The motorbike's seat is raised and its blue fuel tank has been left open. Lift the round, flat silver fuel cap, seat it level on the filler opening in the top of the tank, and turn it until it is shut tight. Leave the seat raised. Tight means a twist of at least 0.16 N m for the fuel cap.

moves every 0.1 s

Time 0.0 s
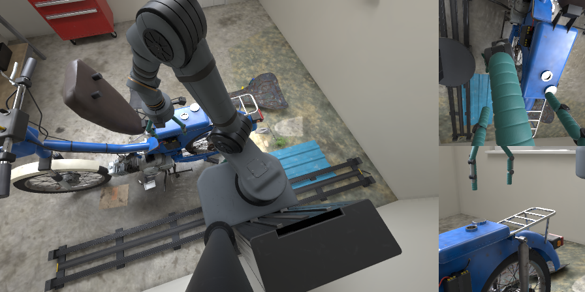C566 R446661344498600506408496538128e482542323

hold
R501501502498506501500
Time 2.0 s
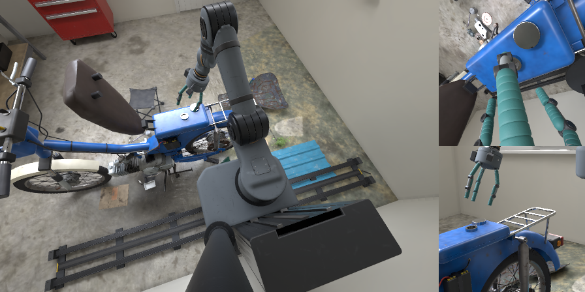C566 R459685399460591491583541538093e501568372

R510523532515469481496
R507519522515467480500
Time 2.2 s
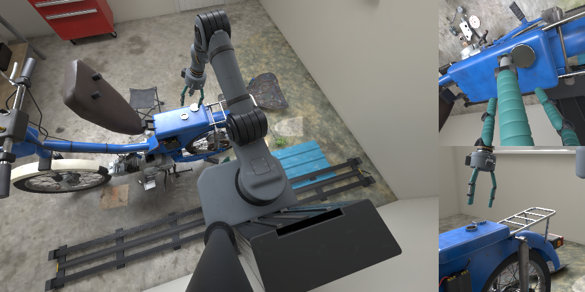C566 R461690405475597492576524561091e496574374

R505514516512471481500
R505510511509477483500
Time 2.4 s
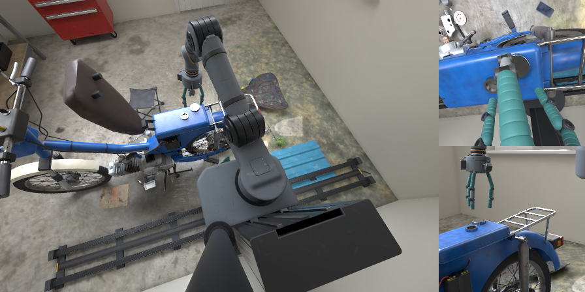C566 R463693408489599496565510576091e491578374

R504507508507483487500
R502504504505490492500
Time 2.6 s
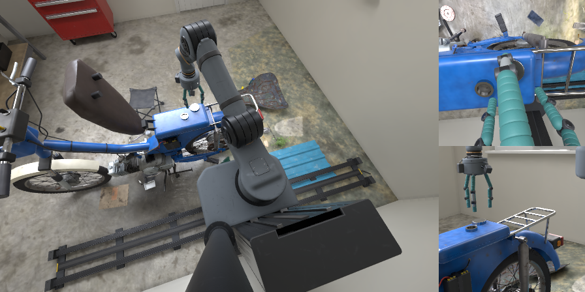C566 R464695410498600499557502582091e486580373

R501501501502496496500
hold
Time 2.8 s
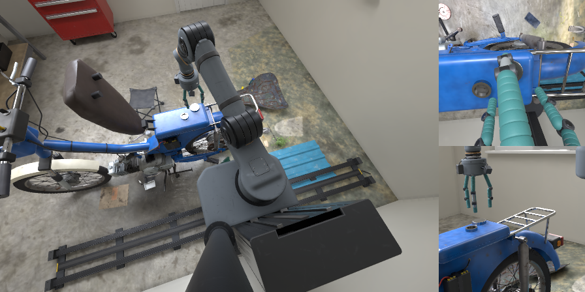C566 R464695410500600500556501583091e485580372

hold
R499500500
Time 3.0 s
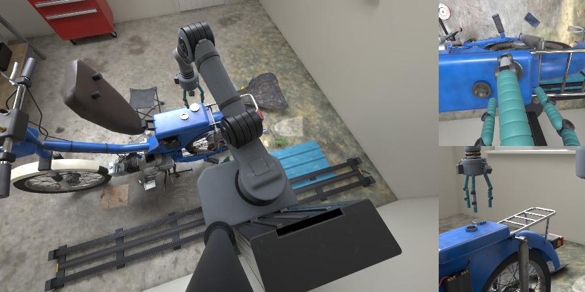C566 R464695410500600500556501583091e484580372

hold
hold
R499500499
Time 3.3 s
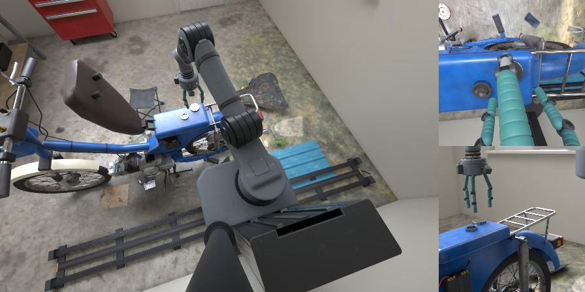C566 R464695410500600500556500583091e484580372

hold
hold
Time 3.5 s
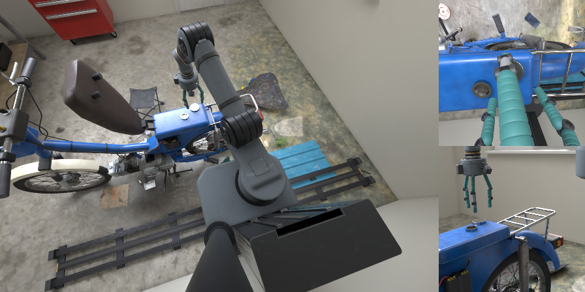C566 R464695410500600500556500583091e484580372

hold
R500506500500500500491
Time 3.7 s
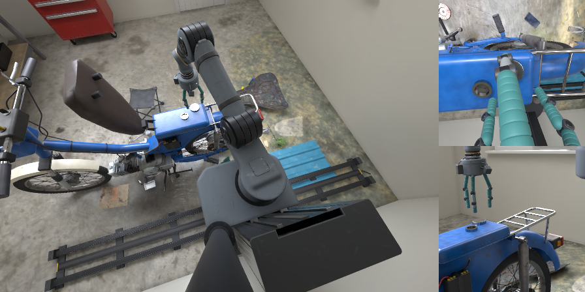C566 R464695409500600500556500583091e484580372

R499513500500500500481
R499519501
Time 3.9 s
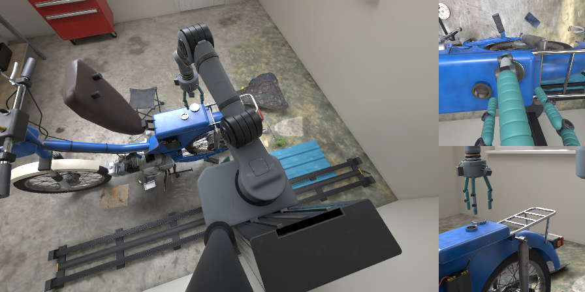C566 R463698409500600500556500583087e484582372

R499523501
R500522500
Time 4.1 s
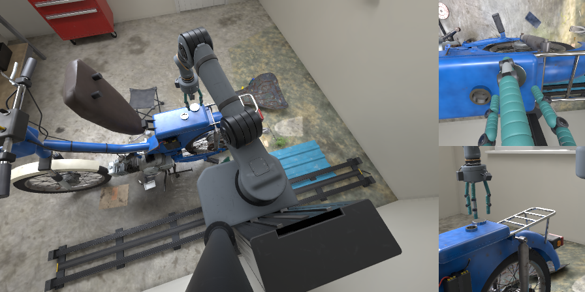C566 R463703410500600499556501583072e483586374

R500519500
R500514500
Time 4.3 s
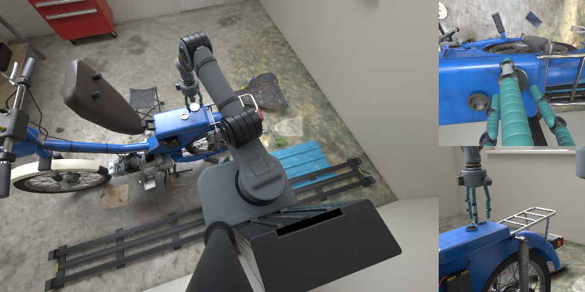C566 R463707409500600499556501583072e482590374

R500510501
hold
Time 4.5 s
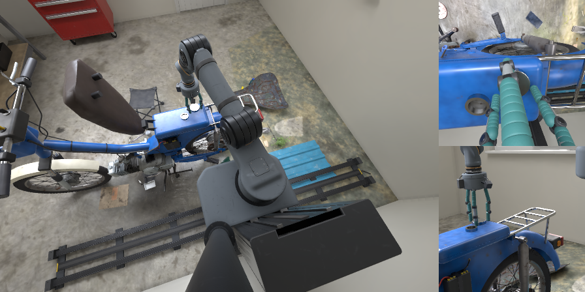C566 R463709410500600500555500583072e482592375

R500501500
hold
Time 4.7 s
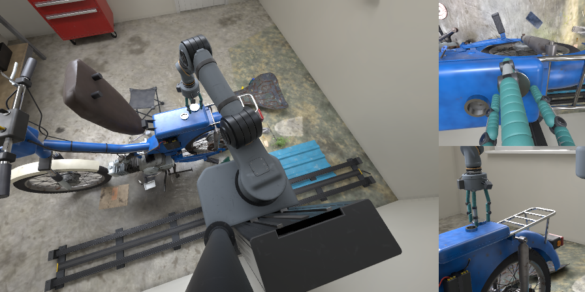C566 R463710410500600500556500583072e482592375

R500500499500500500474
hold
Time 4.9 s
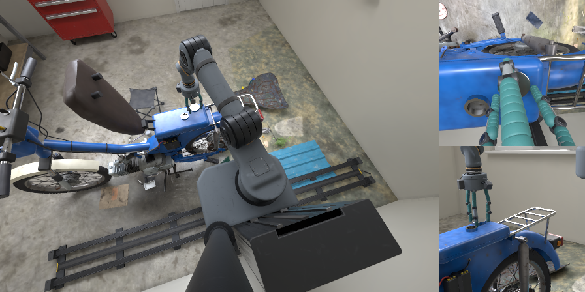C566 R463710410500600500556500583070e482592375

R500500500
hold
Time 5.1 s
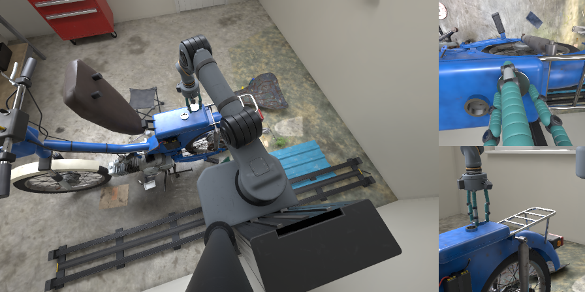C566 R463710410500600500556500583059e482592375

hold
hold
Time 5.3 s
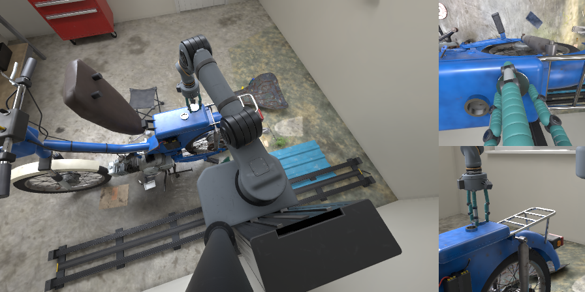C566 R463710410500600500556500583058e482592375

R500499500
R499494499
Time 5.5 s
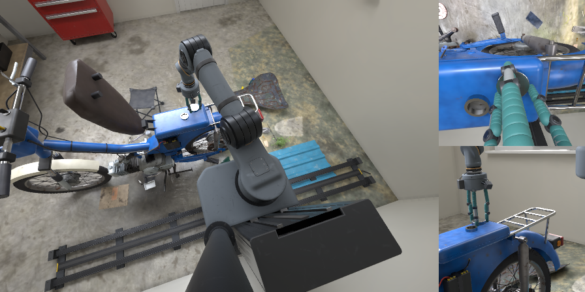C566 R463709409500600500556500583058e482592375

R498488498
R493485493
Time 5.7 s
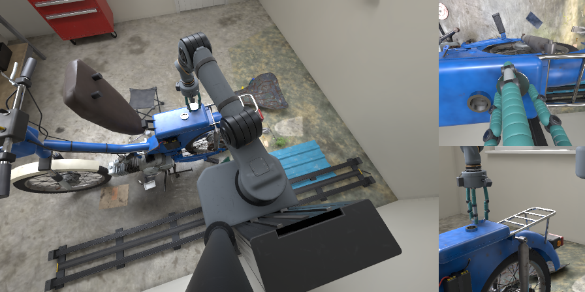C566 R463706409500600500556500583058e482589374

R489485487
R489490486
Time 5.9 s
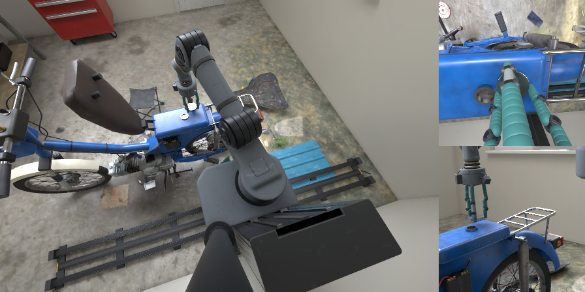C566 R460703406500600500556500583058e481586372

R491496489
R495499495
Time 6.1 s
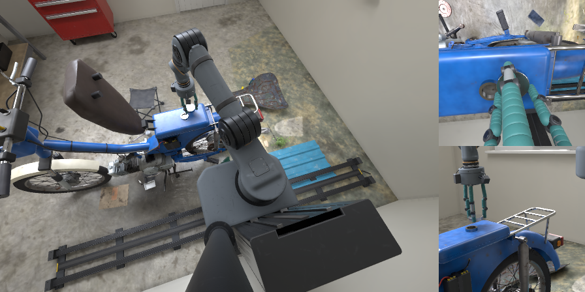C566 R458703404500600500555500583058e479584371

R498499499
hold
R500500500
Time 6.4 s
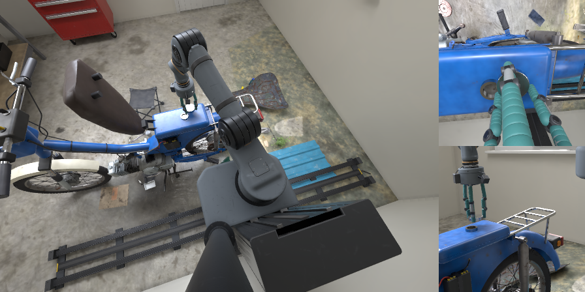C566 R458702404500600500555500583058e479584370

hold
hold
R501500501
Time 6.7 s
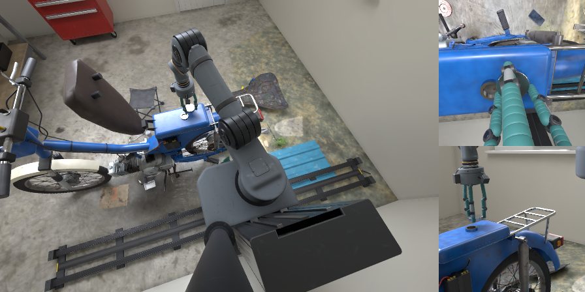C566 R458703404500600500555500583058e479584370

hold
hold
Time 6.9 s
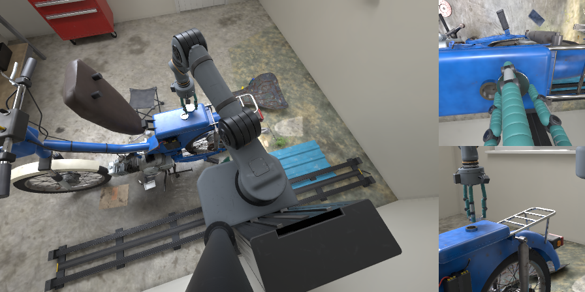C566 R458703404500600500556500583058e479584370

hold
R495500494
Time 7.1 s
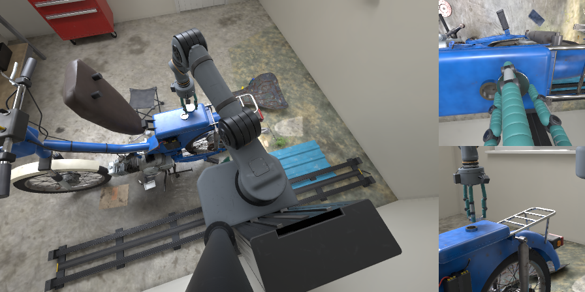C566 R458703404500600500556500583058e479584370

R489500488
R483500481
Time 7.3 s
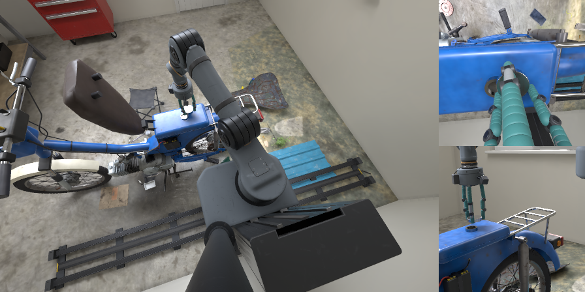C566 R455703400500600500556500583058e477584369

R480501478
R484505482
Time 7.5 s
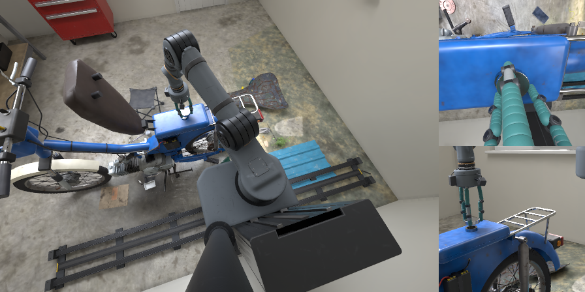C566 R450703396500600500555500583058e473583366

R490508489
R496507496
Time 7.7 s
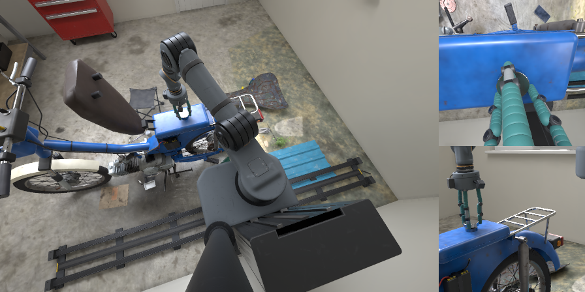C566 R449705394500600500555500583058e471584365

R499505499
hold
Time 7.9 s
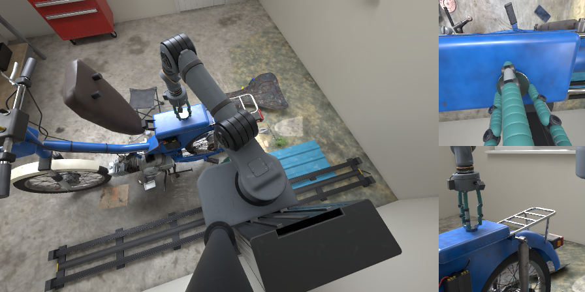C566 R449706394500600500555500583058e470585365

R500502500
hold
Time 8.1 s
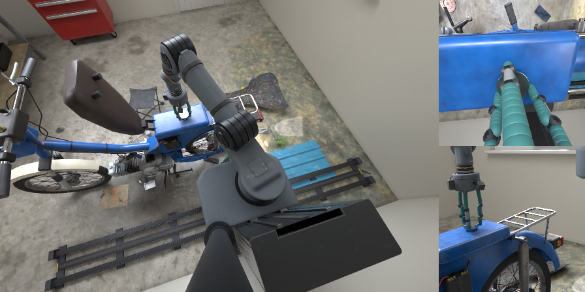C566 R449706394500600500556500583058e470585365

hold
R500501500500512500500
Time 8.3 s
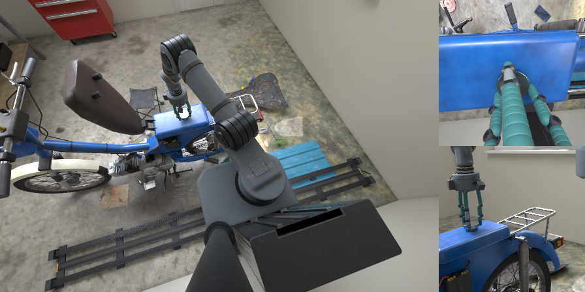C566 R449706394500600500558500582058e470585365

R500501500500526500500
R500501500500539500500
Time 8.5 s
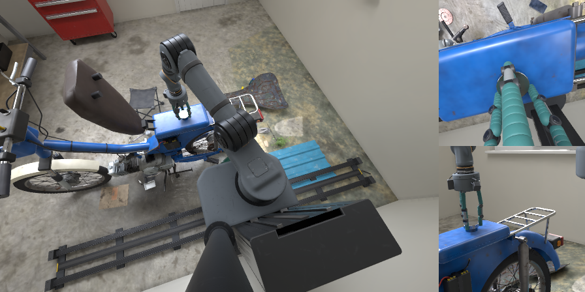C566 R449706394500600500576500565058e470585365

R500502500500549500500
R500502500500552500500
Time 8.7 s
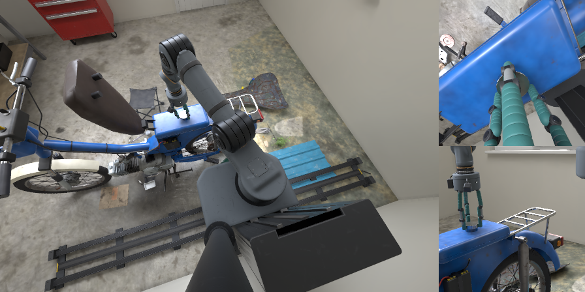C566 R449706394500600500595500531058e469585365

R500502500499553500500
R500502500499554500500
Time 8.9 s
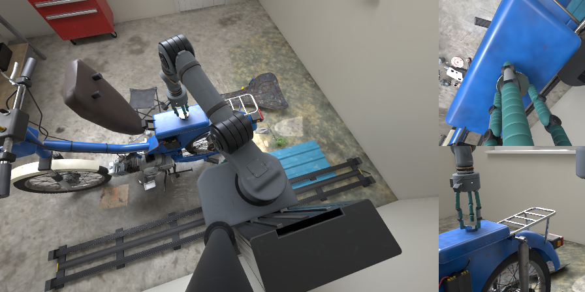C566 R449706394500600500600500491058e469585365

R500502500500554500500
R500502500500554500500
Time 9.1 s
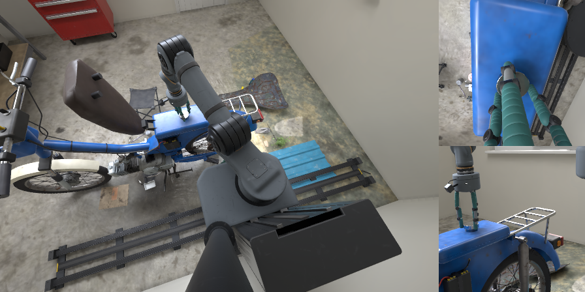C566 R449706394500600500588500452058e468585364

R500502500499553501500
R500502500499553501500
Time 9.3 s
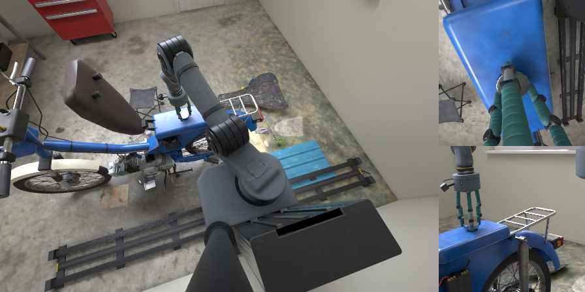C566 R449706394500600500561500421058e468585364

R500502500499553500500
R500502500499551500500
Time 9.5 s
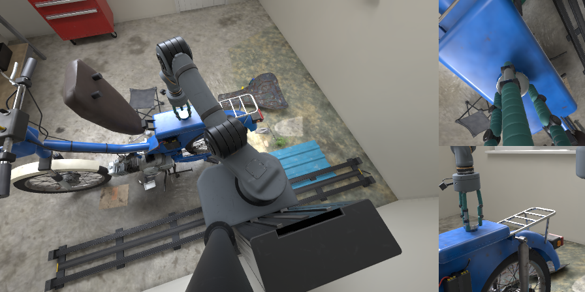C566 R449706394500600500525500403058e467585363

R500502500499550500500
R500502500499542500500
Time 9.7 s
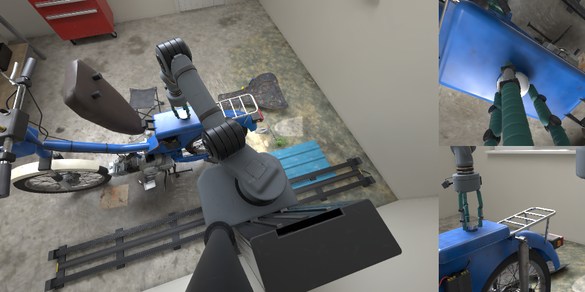C566 R449706394500600500489500401058e467586363

R500501500499534501500
R500501500499527501500
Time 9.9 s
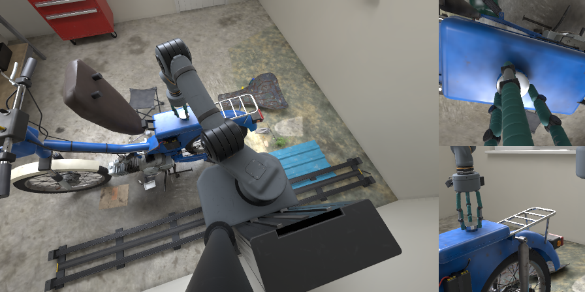C566 R449707394500600500466500406058e467586362

R500501500499521500500
R500501500500516500500
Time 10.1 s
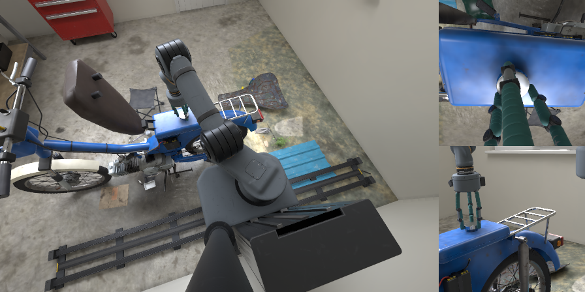C566 R449707394500600500453500412058e466586362

R500501500500511501500
R500501500499506501500
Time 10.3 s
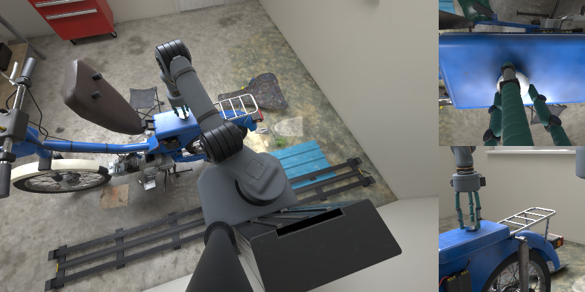C566 R449707394500600500448500415058e467586361

hold
hold
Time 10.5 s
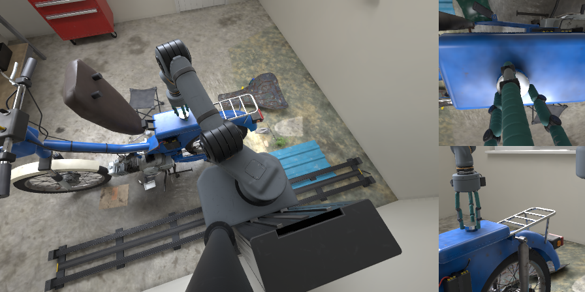C566 R449707394500600500447500415058e467586361

R500501500500501500512
hold
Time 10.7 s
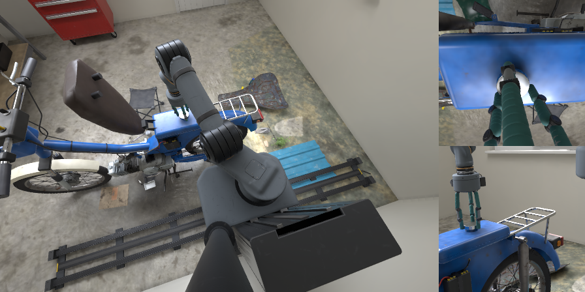C566 R449707394501600500447501415061e466586361

hold
hold
